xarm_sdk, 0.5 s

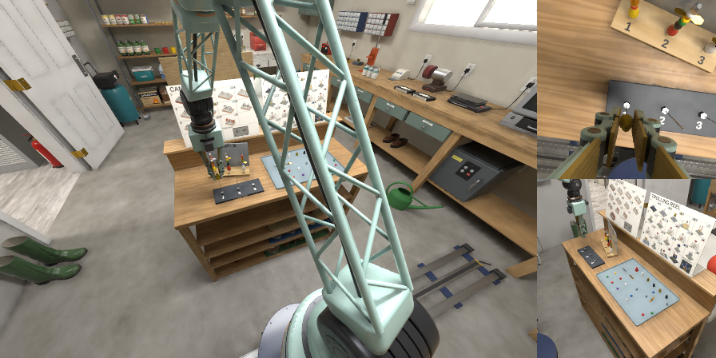R 724 197 1007, -1 0 -100, 0 -100 0, 19. Camera 57 182 1582, 67 -25 -70, -34 -94 0
arm.set_servo_cartesian([724.3, 197.5, 1006.8, -180.0, 0.3, -0.1])
arm.set_gripper_position(90)

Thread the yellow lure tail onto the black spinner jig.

arm.set_servo_cartesian([724.4, 197.6, 973.4, -180.0, 0.2, -0.1])
arm.set_gripper_position(63)
